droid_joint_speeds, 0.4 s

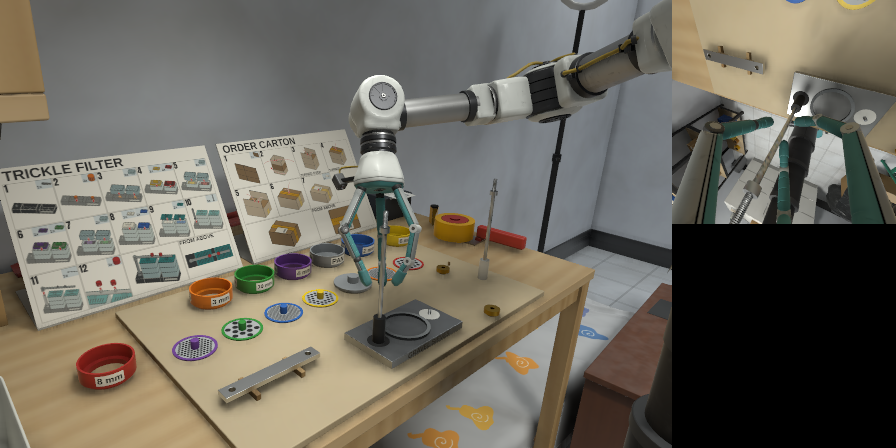R joints 60 47 -75 95 -84 80 -12, 419 -83 961, -27 37 -89, -60 -79 -15, 37, tips 0 -25 199, 22 13 199, -22 12 199. Torso joints 486. Base. Camera 117 557 1301, 49 -80 -33, -85 -53 2

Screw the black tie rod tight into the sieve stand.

[-0.15, -0.08, -0.11, -0.26, 0.00, -0.18, -0.26, 0.79, 0.000, 0.000, 0.000, 0.000, 0.000, 0.000, 0.000, 0.000, 0.000, -0.001, 0.000, 0.000, 0.000]
